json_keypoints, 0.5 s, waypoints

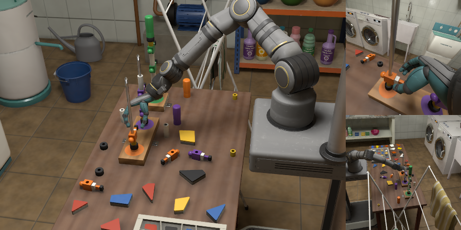R 566 0 112, 2 54 -84, 100 -3 0, 35, tips 13 15 104, 20 63 106, 6 63 106. Base. Camera 158 1237 1069, 18 -79 -58, -98 -19 -4
{"arm": {"points": [563.9, -65.4, 212.3, 538.8, 0.9, 111.7, 593.7, -0.9, 111.8], "thumb": [12.5, 15.2, 104.2], "index": [20.3, 62.5, 105.5], "middle": [6.0, 62.8, 105.5]}, "base": [0.0, 0.0, 0.000]}

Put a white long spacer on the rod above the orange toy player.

{"arm": {"points": [485.7, -19.3, 231.0, 466.1, 21.9, 116.7, 520.0, 11.8, 117.0], "thumb": [12.6, 15.0, 104.2], "index": [20.3, 62.6, 105.5], "middle": [5.0, 62.7, 105.5]}, "base": [0.0, 0.1, 0.000]}
